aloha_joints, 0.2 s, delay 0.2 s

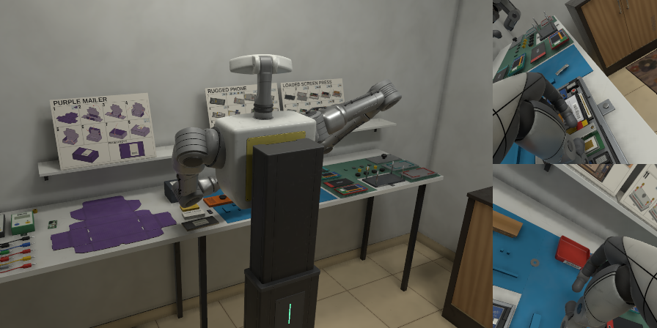R joints 78 105 -124 135 12 -41 104, 462 -461 152, 0 0 -100, 97 -24 -1, 5, tips 17 35 122, 18 66 124, 7 47 80, -11 43 72. L joints 45 -1 -67 90 49 -61 -3, 422 -276 24, -11 -7 -99, -3 100 -6, 8, tips 17 -34 122, 18 -67 124, 7 -47 76, -11 -44 68. Torso joints 820. Base. Camera -1135 665 896, 83 -43 -35, -45 -89 2
[0.777, -0.014, -1.166, 1.574, 0.859, -1.067, -0.045, 0.07, 0.017, -0.034, 0.122, 0.018, -0.067, 0.124, 0.007, -0.047, 0.076, -0.011, -0.044, 0.068, 1.359, 1.834, -2.162, 2.353, 0.213, -0.719, 1.814, 0.05, 0.017, 0.035, 0.122, 0.018, 0.066, 0.124, 0.007, 0.047, 0.080, -0.011, 0.043, 0.072, 0.820, 0.000, 0.000, 0.000]

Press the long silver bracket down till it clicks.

[0.784, -0.014, -1.160, 1.585, 0.862, -1.079, -0.036, 0.07, 0.017, -0.033, 0.122, 0.018, -0.068, 0.124, 0.007, -0.047, 0.079, -0.011, -0.044, 0.071, 1.359, 1.834, -2.162, 2.353, 0.213, -0.719, 1.814, 0.05, 0.017, 0.035, 0.122, 0.018, 0.066, 0.123, 0.007, 0.047, 0.080, -0.011, 0.043, 0.071, 0.820, 0.000, 0.000, 0.000]
